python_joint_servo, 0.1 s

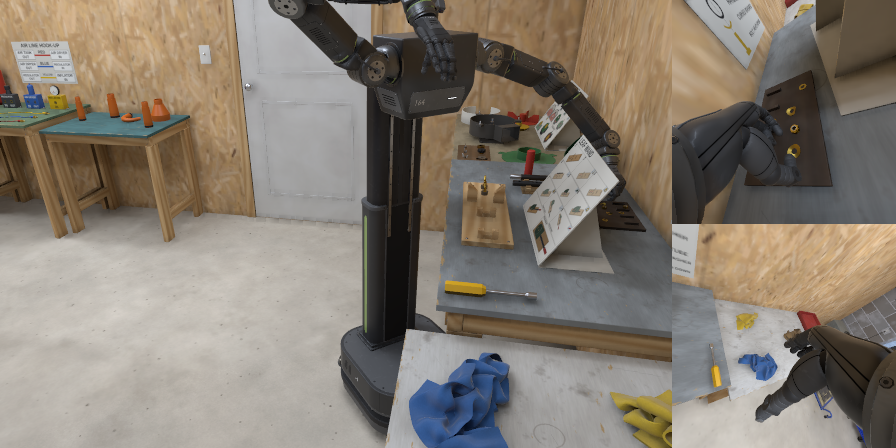R joints -4 128 33 125 -73 63 -126, 423 -231 1418, 0 0 -100, 100 0 0, 81, tips 13 -10 103, 18 89 104, 3 90 105, -11 90 102, -24 88 86. L joints -4 75 -41 56 161 -39 -92, 325 582 911, -4 -14 -99, -96 26 0, 18, tips 14 -18 90, 14 -61 92, 5 -37 62, -8 -34 55, -18 -33 50. Torso joints 928. Base. Camera 1329 -920 1595, -81 39 -43, 44 90 -3
right.servo_j([-0.072, 2.233, 0.578, 2.175, -1.282, 1.104, -2.196])
right.gripper.move(0.081)
right.move_thumb(0.013, -0.010, 0.103)
right.move_index(0.018, 0.089, 0.104)
right.move_middle(0.003, 0.090, 0.105)
right.move_ring(-0.011, 0.090, 0.102)
right.move_little(-0.024, 0.088, 0.086)
left.servo_j([-0.074, 1.305, -0.713, 0.977, 2.815, -0.683, -1.599])
left.gripper.move(0.018)
left.move_thumb(0.014, -0.018, 0.090)
left.move_index(0.014, -0.061, 0.092)
left.move_middle(0.005, -0.037, 0.062)
left.move_ring(-0.008, -0.034, 0.055)
left.move_little(-0.018, -0.033, 0.050)
torso.move(0.928)
base.move(0.000, 0.000, 0.000)

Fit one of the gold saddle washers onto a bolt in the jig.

right.servo_j([-0.072, 2.233, 0.578, 2.174, -1.282, 1.104, -2.197])
left.servo_j([-0.100, 1.276, -0.664, 0.960, 2.789, -0.673, -1.591])
left.move_thumb(0.013, -0.018, 0.090)
left.move_index(0.013, -0.061, 0.092)
left.move_little(-0.017, -0.033, 0.049)
